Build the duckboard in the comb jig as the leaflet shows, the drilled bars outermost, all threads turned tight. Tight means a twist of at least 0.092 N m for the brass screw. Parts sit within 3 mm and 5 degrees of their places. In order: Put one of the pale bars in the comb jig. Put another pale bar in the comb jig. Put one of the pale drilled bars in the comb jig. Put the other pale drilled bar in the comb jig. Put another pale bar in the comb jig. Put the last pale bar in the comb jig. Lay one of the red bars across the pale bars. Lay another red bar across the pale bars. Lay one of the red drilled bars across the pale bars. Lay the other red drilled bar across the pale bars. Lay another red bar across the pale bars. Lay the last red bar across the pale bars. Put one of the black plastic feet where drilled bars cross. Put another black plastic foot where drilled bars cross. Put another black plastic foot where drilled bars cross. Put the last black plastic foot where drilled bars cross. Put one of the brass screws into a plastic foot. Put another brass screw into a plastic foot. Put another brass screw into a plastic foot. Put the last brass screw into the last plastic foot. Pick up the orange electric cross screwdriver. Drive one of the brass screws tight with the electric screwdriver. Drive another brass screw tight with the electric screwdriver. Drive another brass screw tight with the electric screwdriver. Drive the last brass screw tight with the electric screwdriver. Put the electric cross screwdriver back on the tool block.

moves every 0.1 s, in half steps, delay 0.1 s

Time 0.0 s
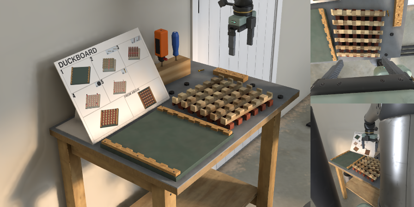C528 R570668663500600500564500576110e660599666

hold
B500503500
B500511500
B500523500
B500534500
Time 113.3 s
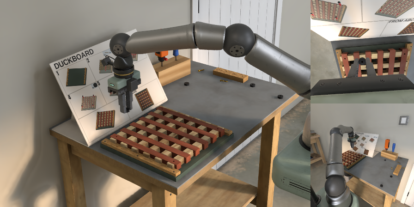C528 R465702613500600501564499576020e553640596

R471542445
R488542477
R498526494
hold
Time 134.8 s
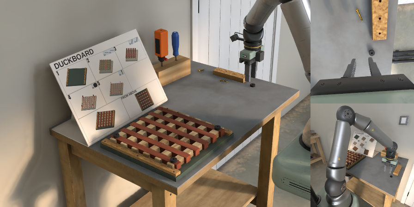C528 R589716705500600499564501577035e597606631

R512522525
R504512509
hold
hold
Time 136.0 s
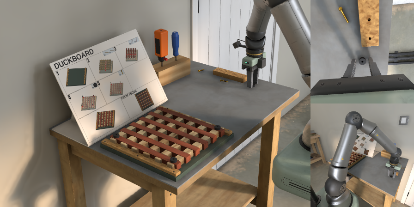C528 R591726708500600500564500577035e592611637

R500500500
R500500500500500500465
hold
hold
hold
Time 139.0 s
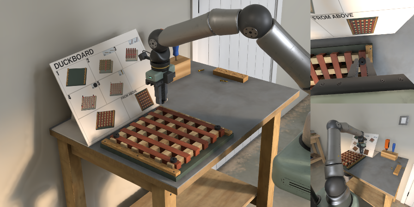C528 R498710649500600500564500577020e568621600

hold
hold
R503514501
R503526501
R500524500
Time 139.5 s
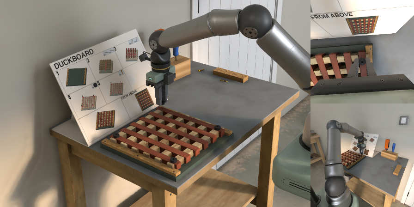C528 R498713649500600500564500577020e567622600

R500518500
R500514500
R500512500
hold
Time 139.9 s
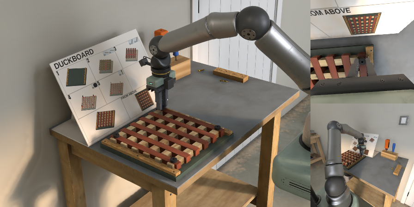C528 R498716649500600500564500577020e566623601

hold
R500502500500500500512
hold
R500500500
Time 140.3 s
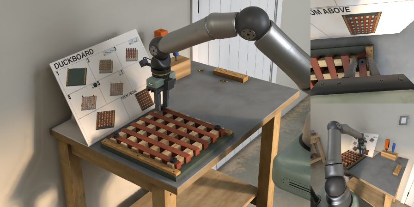C528 R498716649500600500564500577032e566623601

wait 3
R500496500500500500490
R501478502
R508462510499500498500
R533468538496496495500
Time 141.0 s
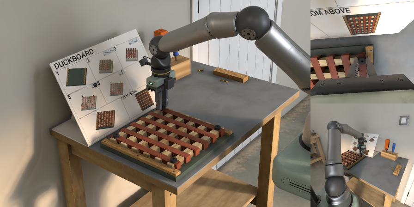C528 R498713649500600500564500577022e568621601

R558484569492490490500
R574498586489488485500e498502553
R578506591488486481500e490512556
R581510592485484480500e487520564
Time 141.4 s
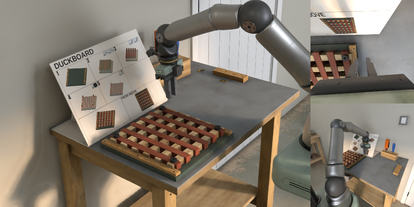C528 R512710665509599494559500581022e568621612

R583510593485484480500
R581508592487482479500
R581508592488482477500
R583508593489484474500
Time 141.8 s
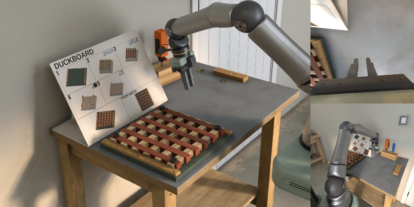C528 R530712685526596486547501588022e566627628

R583508593490484476500e485544564
R582508594491484478500
R582508594492484480500
R579508593494486481500
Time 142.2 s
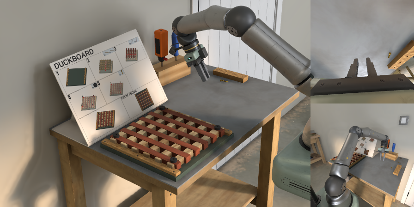C528 R548714706544588483536500593022e564637643

R571510583496490484500
R547516556498494490500
R525522531500496496500
R509516511
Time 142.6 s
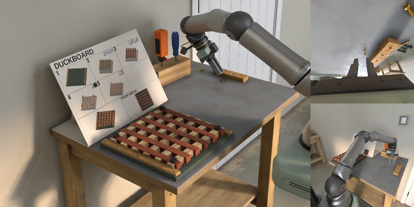C528 R561718722554583483529500596022e565643653

hold
R500500500
hold
R500502500
R501512497
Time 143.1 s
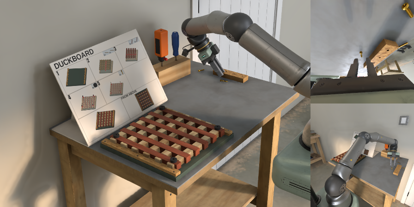C528 R562718723554583484529500596022e565644653

R500522496
R500522496e488512498
R501518497
R500516500
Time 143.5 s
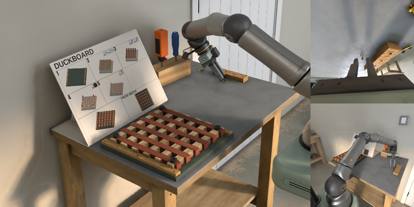C528 R562722722554583484529500596022e563645652

R500512500
R500508500
hold
hold
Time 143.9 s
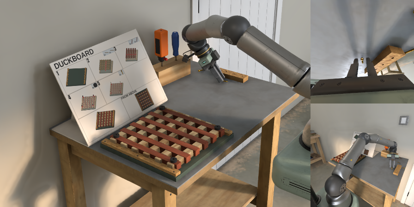C528 R562725722554583484529500596022e563646652

R500500500499500498478
hold
hold
hold
